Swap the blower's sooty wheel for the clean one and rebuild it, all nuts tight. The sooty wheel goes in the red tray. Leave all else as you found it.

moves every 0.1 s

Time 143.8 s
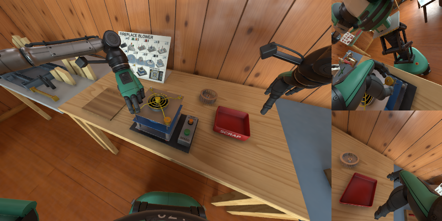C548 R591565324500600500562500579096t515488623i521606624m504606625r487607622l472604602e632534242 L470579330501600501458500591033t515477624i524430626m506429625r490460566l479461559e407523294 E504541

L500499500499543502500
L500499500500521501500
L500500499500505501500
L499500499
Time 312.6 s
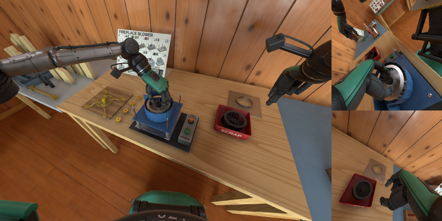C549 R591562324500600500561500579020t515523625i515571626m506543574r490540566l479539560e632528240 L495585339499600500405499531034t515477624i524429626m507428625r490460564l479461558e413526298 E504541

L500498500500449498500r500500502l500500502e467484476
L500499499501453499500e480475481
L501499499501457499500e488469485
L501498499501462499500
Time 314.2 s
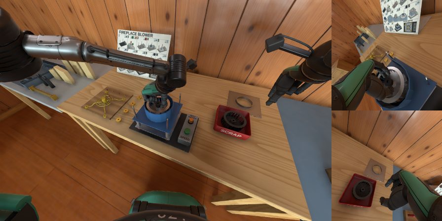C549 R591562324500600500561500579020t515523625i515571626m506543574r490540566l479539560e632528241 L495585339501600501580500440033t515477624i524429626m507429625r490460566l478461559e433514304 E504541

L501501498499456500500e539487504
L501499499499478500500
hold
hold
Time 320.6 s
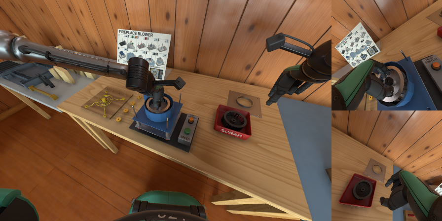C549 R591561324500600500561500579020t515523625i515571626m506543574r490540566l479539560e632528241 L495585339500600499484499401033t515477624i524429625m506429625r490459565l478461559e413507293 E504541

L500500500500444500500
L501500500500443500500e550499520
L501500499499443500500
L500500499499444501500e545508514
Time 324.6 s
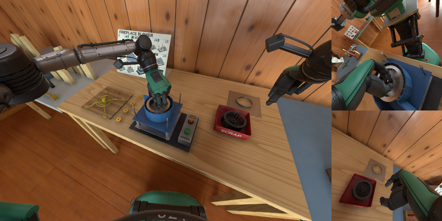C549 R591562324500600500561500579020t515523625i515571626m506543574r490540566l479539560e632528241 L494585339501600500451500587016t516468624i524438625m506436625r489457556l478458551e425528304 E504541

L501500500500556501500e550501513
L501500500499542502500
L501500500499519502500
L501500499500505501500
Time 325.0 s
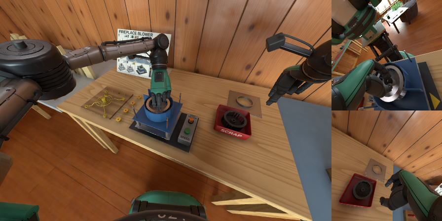C549 R591561324500600500561500579020t515523625i515571626m506543574r490540566l479539560e632528240 L494585339500600500497500600017t515469624i523438625m506436625r489457556l478458551e439528307 E504541

hold
Lt498483495i499506498
Lt499492498i500503499m500505498
Lt501500500i500499500m500500501
L501500500500499500500t500501500m500499500
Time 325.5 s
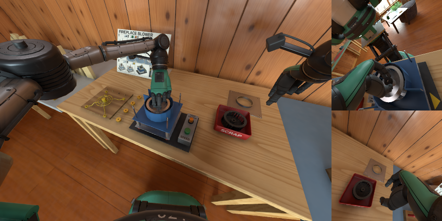C549 R591561324500600500561500579020t515523625i515571626m506543574r490540566l479539560e632528241 L495585339500600500497500600019t515471624i524438625m506436626r489457556l478458551e439528308 E504541

L501500500500498500500t500501500i500498500m500498500
L500500500500493500500t499501499i500498500m500498499
L500500500500486500500t499503500i500497500m500497500
L499500500500473500500t499506500i500493500m500495500r500502503l500501501e477498495
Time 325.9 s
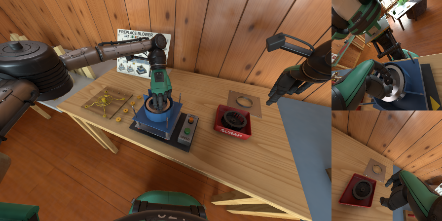C549 R591561324500600500561500579020t515523625i515571626m506543574r490540566l479539560e632528240 L495585339500600500481500598024t515473624i524434625m506433625r489457556l478458551e437528307 E504541

L499499500500457499500t500505500r500502506l501503503
L499499500500447499500i500496500r501502506l501502506e453497486
L499499500500444499500r500500503l501501504
L499498500500444498500r500500502l500500502e451493477
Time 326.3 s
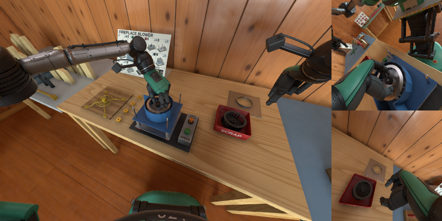C549 R591562324500600500561500579020t515523625i515571626m506543574r490540566l479539560e632528240 L495586339499600500418499557033t515477624i524429625m507429625r490460562l478460556e420527302 E504541

L500499499500444498500r500500502l500500502
L500499499500447498500r500501503e463486475
L500498500500452498500r500500502
L500498500500455499500r500500502l500500502e485470483
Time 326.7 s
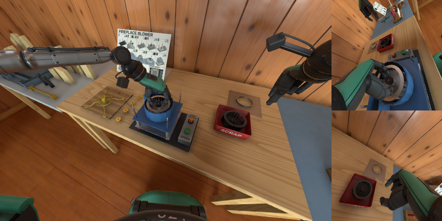C549 R591561324500600500561500579020t515523625i515571626m506543574r490540566l479539560e632528240 L495585339499600499401499485033t515477624i524429625m507429625r490460565l478460558e405521292 E504541

L500499499501460499500
L500499499501465499500l501500501
L500500498500466499500e502482495
L501499499500465500500e500499500
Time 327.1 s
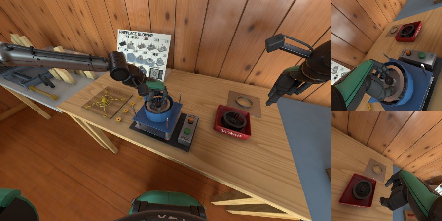C549 R591562324500600500561500579020t515523625i515571626m506543574r490540566l479539560e632528241 L494585339500600500423499436033t515477624i524429625m506429625r490460566l479460559e403510288 E504541

L501500500500463500500e500515506
L500499501500460499500l500501501e505516510
L500499501500454499500
L501500500500448500500
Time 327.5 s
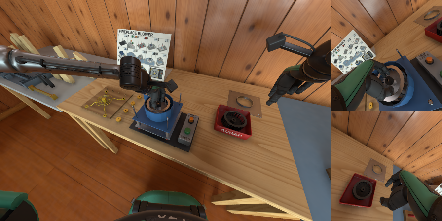C549 R591561324500600500561500579020t515523625i515571626m506543574r490540566l479539560e632528241 L495585339501600499476500403033t515477624i524429625m507429625r490460566l479461560e407514292 E504541

L501499500500445500500e543493525
L501500500500444500500
Re500500500 L501500500499444501500e552495521
L500501499499443501500e551497517
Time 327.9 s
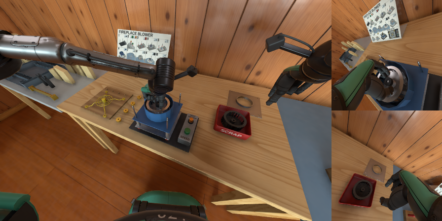C549 R591562324500600500561500579020t515523625i515571626m506543574r490540566l479539560e632528241 L495585339501600500555500417033t515477624i524429625m507429625r490460566l479461560e425513302 E504541

L500500499499443501500e547502513
L500500498498446500500e543495507
L500500498498465501500
L500498499499486501500
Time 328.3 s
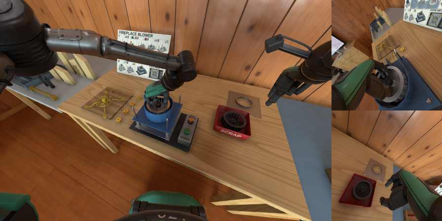C548 R591562324500600500561500579020t515523625i515571626m506543574r490540566l479539560e632528241 L495585339500600500594500465033t515477624i524429625m507429625r490460566l479461560e441512305 E504541

hold
hold
L500500499500501500500t500499500i500501500m500502500
Lt500496500i500504500m500505500
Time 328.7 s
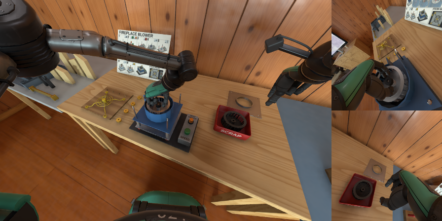C548 R591562324500600500561500579020t515523625i515571626m506543574r490540566l479539560e632528241 L495585339500600500594500466032t515477624i524430625m506430625r490460566l479461560e442512305 E504541

L500500500
L500500500i500504500m500505500
L500500500500501500500t500497500i500504500m500505500
L500500500500504500500i500504500m500505500
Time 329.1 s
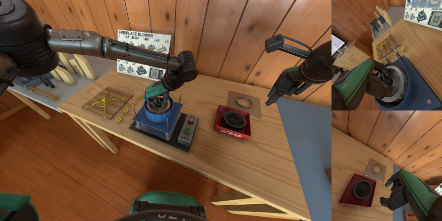C548 R591562324500600500561500579020t515523625i515571626m506543574r490540566l479539560e632528241 L495586339500600500594500465023t515473624i524434625m507436625r490460566l479461560e442512305 E504541

L500500500500510500500t500497500i500504500m500503500e496493498
L500499500500517500500t500502500i500504500m500500499
L500499500500533500500t500498500i500501500m500502499
L500500500500548500500t501490498i499504499m500506498r500500498l500499498
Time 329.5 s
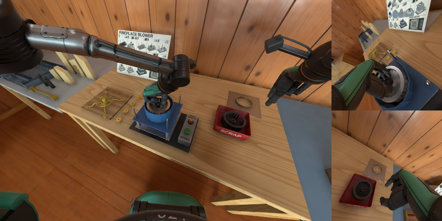C548 R591562324500600500561500579020t515523625i515571626m506543574r490540566l479539560e632528241 L495586340500600499573500432020t515472624i524437625m506437625r490460566l479461560e437510304 E504541

L500499500501554500500t502483496i499506498m499510497r500500497l501500497e459490486
L499499499501555501500t501481494i498508497m499511496l501500497
L499499500501556501500r500500497l501499497
L499499500500556500500t499481494i499508498m500511496r500500497l501500497e451504477
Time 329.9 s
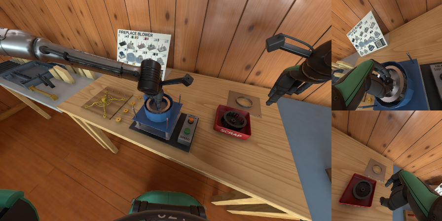C549 R591562324500600500561500579020t515523625i515571626m506543574r490540566l479539560e632528240 L495586339499600500499500400017t517470624i523439625m506439625r490460562l479460556e418508297 E504541

L498499500500555500500l500500498
L498499500500553500500t498481494r500500497l500500498e469504480
L498500500500546500500e480500485
L498499501500538499500i498509497m499512495r500499497l500499498
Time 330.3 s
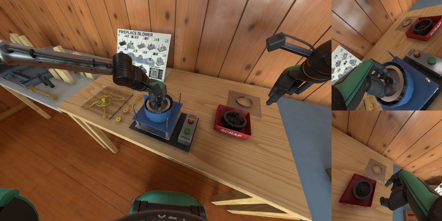C549 R591561324500600500561500579020t515523625i515571626m506543574r490540566l479539560e632528240 L495585339499600500432499427016t517470624i524438625m506438626r490460559l479460554e405508289 E504541

L498499502500534499500
L498500502500535500500e491525502
L498500502500536500500t497482494r500499499l500499499
L498500502499536500500
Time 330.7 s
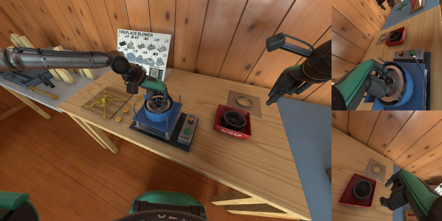C549 R591561324500600500561500579020t515523625i515571626m506543574r490540566l479539560e632528241 L495585339499600501404499471016t517470624i524438625m505438626r490459557l478459552e402517289 E504541

L498500502499541500500
L498500502499548500500t496482494r499499499l500499499e519521518
L498500502499553500500
L499500502499555501500e540512525
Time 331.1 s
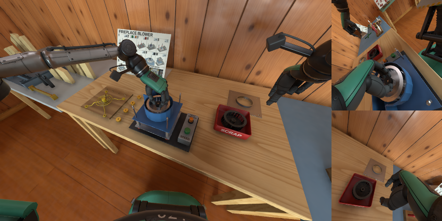C549 R591561324500600500561500579020t515523625i515571626m506543574r490540566l479539560e632528241 L495585339500600501409500542016t516469624i523438625m505438626r490458556l478458551e410526297 E504541

L499501502499555501500
L499501502499556501500m500513494r500499500e551505521
L500501501500556501500
L500501501500556502500e551499513
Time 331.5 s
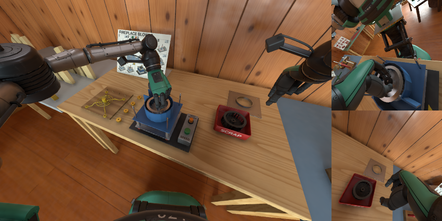C549 R591562324500600500561500579020t515523625i515571626m506543574r490540566l479539560e632528241 L494585339501600501470499596016t515469624i523439625m506437626r490457556l478458551e430529306 E504541

L500500501499541502500
L500500501499519502500
hold
L500500500
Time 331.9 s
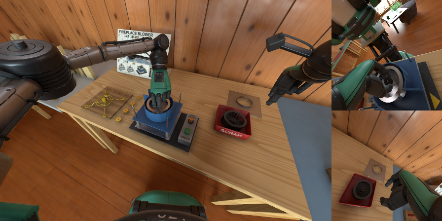C549 R591561324500600500561500579020t515523625i515571626m506543574r490540566l479539560e632528241 L494585339500600500498500600016t514470624i523439625m506437626r490457556l478458551e439528308 E504541

Lt498484495i499507498
Lt499492498i500503499m500506498
Lt501500500i500499500m500500501
L500500500500499500500t500501500m500499500
L500501501500498500500t500501500i500498500m500498500
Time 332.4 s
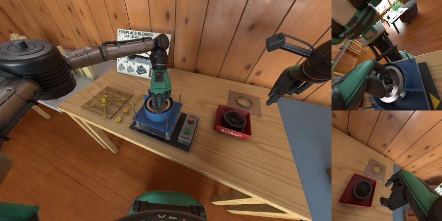C549 R591561324500600500561500579020t515523625i515571626m506543574r490540566l479539560e632528241 L494585339500600500496500600020t515472624i524438625m506436627r490457556l478458551e439528308 E504541

L500501500500493500500t500502500i500498500m500498499
L500500500500487500500t500503500i500497500m500497500
L500499500500473499500t500506500i500493500m500493499r500501504l500500502e478499496
L500499500500457499500t500504500m500495499l501502505
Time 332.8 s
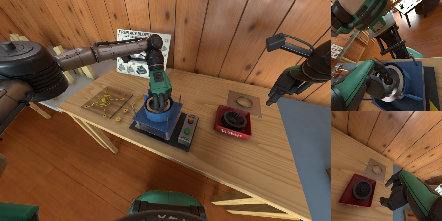C549 R591562324500600500561500579020t515523625i515571626m506543574r490540566l479539560e632528240 L494585339500600500466500594029t515476624i524432625m506430626r490458558l478458552e434528307 E504541

L499499500500447499500r500503504l501503505e452498486
L499499500500444499500m501500500r500501505l501502505
L499499500500444499500r500501505l500500503e451494477
L500499499500444498500r500500504l500500502
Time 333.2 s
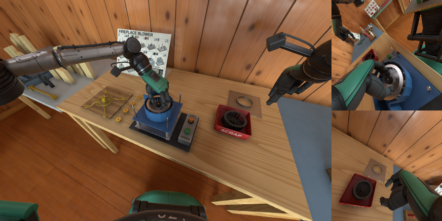C549 R591561324500600500561500579020t515523625i515571626m506543574r490540566l479539560e632528240 L494585339498600500413499549032t515477624i524429625m506429625r490460564l479460558e415527299 E504541

L500498499500447498500l500500502e462485474
L500498499500452498500r500500501
L501499499501455499500e485471483
L501499499501460499500
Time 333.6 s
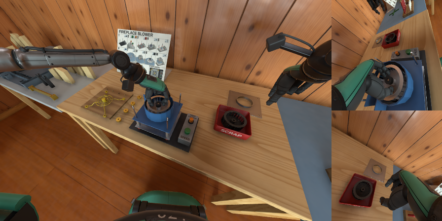C549 R591561324500600500561500579020t515523625i515571626m506543574r490540566l479539560e632528240 L495586339499600499403499477032t515477624i524429625m507430625r490460566l478461559e403518290 E504541

L500498499501465499500
L500500499500466499500e502484496
L501500499499464499500e502499501
L501500499499462499500e501514506
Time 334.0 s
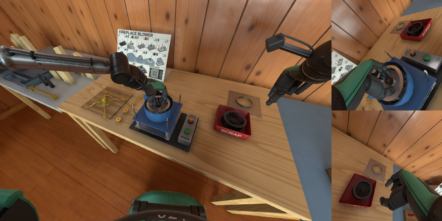C549 R591562324500600500561500579020t515523625i515571626m506543574r490540566l479539560e632528241 L494586339500600499428499431032t515477624i524429625m507430625r490460566l478461559e403512288 E504541

L500499500500459500500e506516511
Re500498501 L500499501501453500500
L501500500500447500500
R501499500500500500500 L502498501500444500500
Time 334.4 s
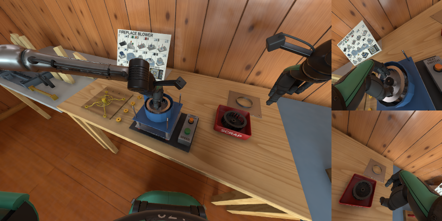C549 R591562324500600500561500579020t515523625i515571626m506543574r490540566l479539560e632528241 L495585339501600500499500400032t515477624i524429625m507430625r490460566l478461559e410514295 E504541

L501501500500444500500e549500525
L501500500500444501500e553495521
L500500499499444501500
L500500498498444500500e548499512
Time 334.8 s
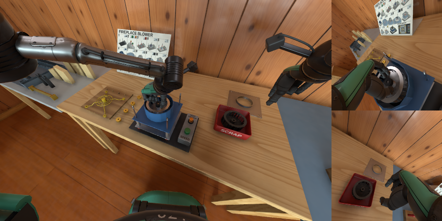C549 R591562324500600500561500579020t515523625i515571626m506543574r490540566l479539560e632528241 L495585339501600501566500424032t515477624i524429625m507430625r490460566l478461559e430514303 E504541

L500501498498447500500e546489506
L500499498499467501500
L500499499499488501500e512495500
hold
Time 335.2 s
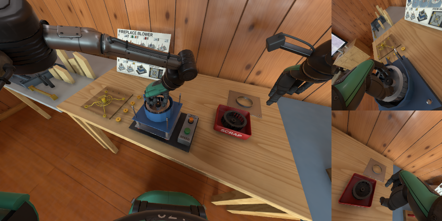C549 R591562324500600500561500579020t515523625i515571626m506543574r490540566l479539560e632528240 L495585339500600500594500466032t515477624i524429625m507430625r490460566l478461559e442511305 E504541

hold
hold
L501500499500500500500
Lt500498500i500501500m500502500
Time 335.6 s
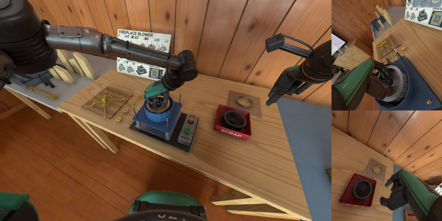C549 R591562324500600500561500579020t515523625i515571626m506543574r490540566l479539560e632528241 L495585339500600500594500466032t515477624i524429625m507430625r490460566l478461559e443511305 E504541

Lt500495500i500505500m500505500
hold
Lt500496500i500505500m500505500
L500500501500501500500t500496500i500505500m500505500
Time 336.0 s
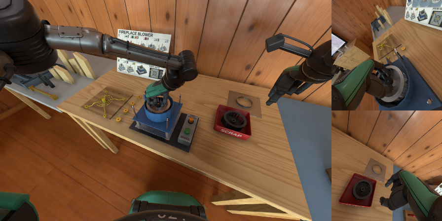C549 R591562324500600500561500579020t515523625i515571626m506543574r490540566l479539560e632528241 L495585339500600500594500466023t515472624i524434625m507435625r490460566l478461559e443511305 E504541

Lt500496500i500505500m500505500
L500500500500502500500t500501500i500505500m499500500
L500500500500508500500t501494498i499502499m499503498
L500500500500516500500t502486496i499505498m499506497r500500497l501500498
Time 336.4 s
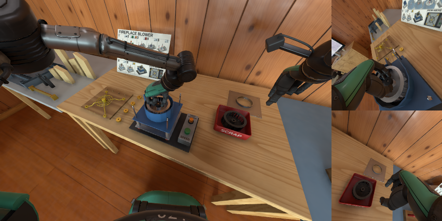C549 R591562324500600500561500579020t515523625i515571626m506543574r490540566l479539560e632528241 L495585339500600500592500460020t515472624i524437626m506437625r490460566l478461559e442510305 E504541

L500499500500531500500t502485496i499505498
L499499500501547500500t501486496i499506498m500507498r500500497l501500497e468488490
L499499500501555500500t500486496i499506498r500500497
R499499500 L499499500501557501500t500484495i499507498m501508497l501500498e453494483
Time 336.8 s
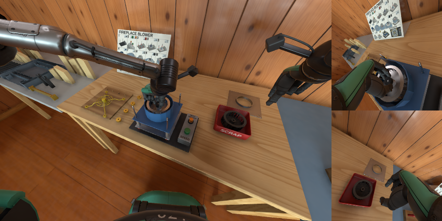C549 R591562324500600500561500579020t515523625i515571626m506543574r490540566l479539560e632528241 L495586339500600500542500409017t516470624i524438625m505438625r490460562l479460556e429507301 E504541

L499499501500557501500t500482494i499508497r500500497l500500498
L499499501500557500500m500509496l500500498e450505477
L499499501501554500500t500481494r500499497l500500498
L498499501501549500500r500499497l500499498e469505481
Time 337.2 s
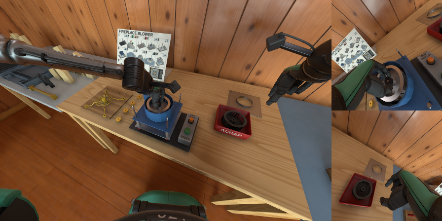C549 R591561324500600500561500579020t515523625i515571626m506543574r490540566l479539560e632528241 L495585339499600500470499404016t516470624i524438625m506438625r490460559l479460554e410508292 E504541

L498499501500544500500e480499485
L499499501500539499500
L499499502500535499500t499482494r500499499l500499498
L499499502500534499500e490522500
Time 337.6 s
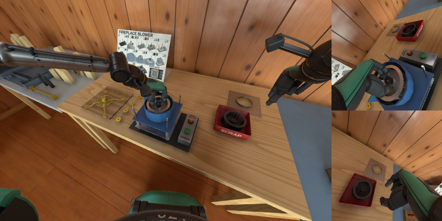C549 R591562324500600500561500579020t515523625i515571626m506543574r490540566l479539560e632528241 L495586339499600500417499444016t516469624i525438625m506438625r490459557l478459552e404510288 E504541

L499499502500535500500e490541504
L499499502500538500500t498482494r499499499e496547508
L499499502499541500500e505543511
L499500502499547500500
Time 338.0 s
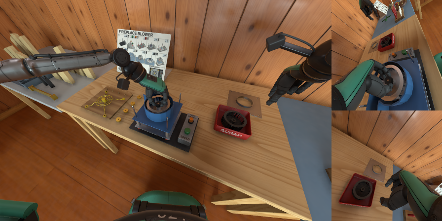C549 R591561324500600500561500579020t515523625i515571626m506543574r490540566l479539560e632528241 L495585339499600501400499499016t516468624i525437625m506437625r490458556l478459551e403527291 E504541

L499500501499553500500
L499500501499557501500t498484494i497510497r500499500
L499500501499558501500e548506525
L500501500499558501500e553498523
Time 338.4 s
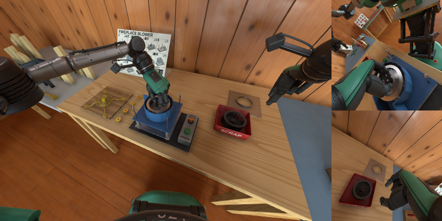C549 R591561324500600500561500579020t515523625i515571626m506543574r490540566l479539560e632528241 L494586339500600501433500574016t515468624i524437625m505436625r490457556l478459551e418533301 E504541

L500500500499554501500
L499500500499534501500e533496510
hold
L499500500500502501500
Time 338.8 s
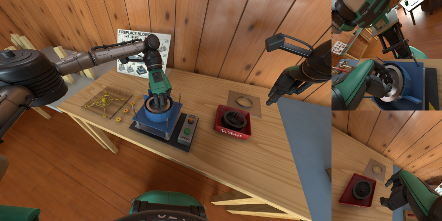C549 R591562324500600500561500579020t515523625i515571626m506543574r490540566l479539560e632528241 L494586339501600500468500595016t514468624i524437625m505437625r490457556l478459551e432532306 E504541

hold
Lt500487496i499507498m500508497
Lt500496499i500502499m500503499
Lt500501500i500499500m500499500
L499500500500498500500t500501500i500498500
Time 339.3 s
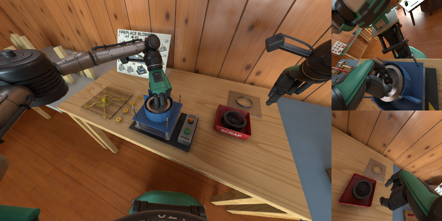C549 R591562324500600500561500579020t515523625i515571626m506543574r490540566l479539560e632528241 L494586339500600500468500595019t514470624i524436625m505436625r490457556l478459551e432532306 E504541

L499500500500496500500t500502500i499498500m500498500
L500500500500491500500t500502500i500498500m500498500
L500500500500484500500t500505500i500495500m500495500r500501501l500501501
L500499500500473500500t501505500i500494500m501495499r500500503
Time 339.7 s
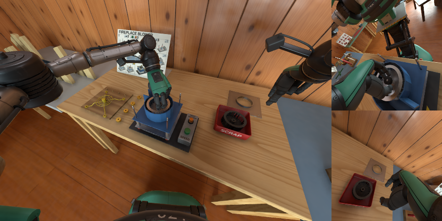C549 R591562324500600500561500579020t515523625i515571626m506543574r490540566l479539560e632528241 L494586339500600500451500587027t514473624i524432625m505431625r490458557l478459551e429532305 E504541

L500499499500464499500t501505501m501496500r500501504l501502505e466499488
L500499499500459499500i500499500m501499500r500503504l501501504
L500499500500459499500r500502506
L501499500500459499500l500500502e467494482
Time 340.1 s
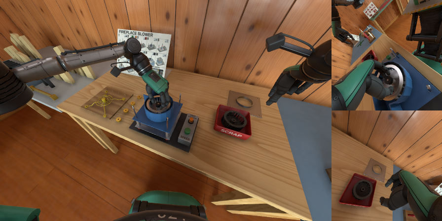C549 R591561324500600500561500579020t515523625i515571626m506543574r490540566l479539560e632528241 L494586339499600500414499551033t514477625i524429625m506429625r490460562l478460555e415532299 E504541

L501499499500462498500
L501499499500476498500r500500502l500500502
L500499500500491499500
Ll501500502
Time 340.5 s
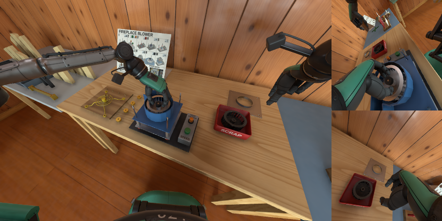C549 R591561324500600500561500579020t515523625i515571626m506543574r490540566l479539560e632528241 L495585339500600500401500516033t514477625i524430625m506430625r490460565l478461558e407529295 E504541

hold
Lt501496499i500501500m500502500l501500502
Lt501494499i500503500m500505500
L500500500t501494500
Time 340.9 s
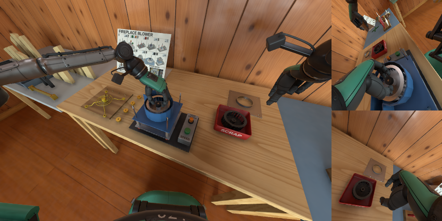C549 R591561324500600500561500579020t515523625i515571626m506543574r490540566l479539560e632528241 L495585339500600500401500516026t515473624i524431625m506433625r490460566l479461560e407529294 E504541

Li500503500m500505500
Lt500497500i500503500m500505500
Lt500496500i500503500m500505500
Lt500501500i500503501m500501500
Li500504501m500499500
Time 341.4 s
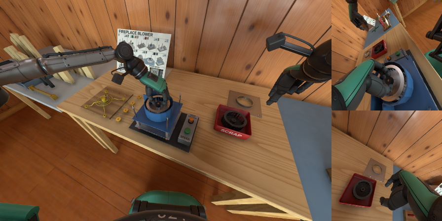C549 R591561324500600500561500579020t515523625i515571626m506543574r490540566l479539560e632528241 L495585339500600500401500516020t515471625i524435625m506437626r490460566l479461560e407529294 E504541

L500500499500501500500i500502500
L500500500500506500500t501487497i499504498m500507498r500500499l500500499
L500500500500511500500t502478494i498508497m499511496r500500497l500500497
L500500500500513500500t501485496i499506498m500508497
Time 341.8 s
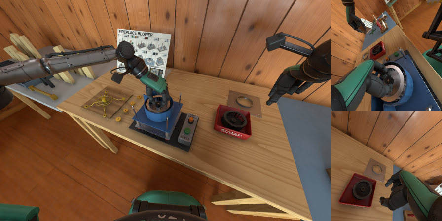C549 R591561324500600500561500579020t515523625i515571626m506543574r490540566l479539560e632528241 L495585339500600500403500525017t515470624i524436625m506438625r490460565l479461559e408530296 E504541

L501500499500514501500t501484495i499508498m500508497r500500497l501500497
L501500499500513501500t501482494i499510497m500509496r500500497l501499498e510499506
L500500499500512500500t501479493m499510496l501499498
L500499499500510500500t501476491i498511496m499511495r500500497l500500498
